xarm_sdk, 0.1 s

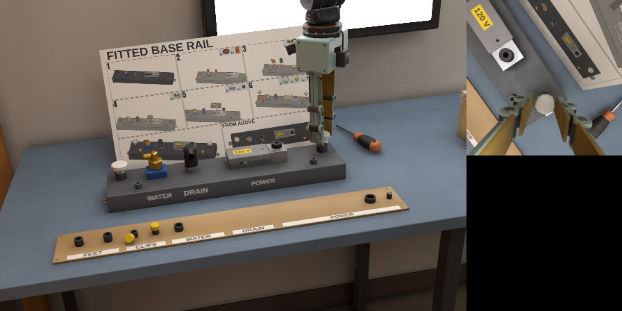R 211 -823 104, 0 0 -100, -66 -75 0, 44. Base. Camera 604 395 677, -12 -89 -45, -98 17 -6
arm.set_servo_cartesian([211.0, -822.9, 104.1, 179.9, 0.0, -41.3])
arm.set_gripper_position(212)
base.move(0.0, 0.0, 0.0)

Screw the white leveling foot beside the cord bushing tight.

arm.set_servo_cartesian([211.0, -823.0, 104.2, 179.9, 0.1, -21.0])
base.move(-0.2, 0.0, 0.0)
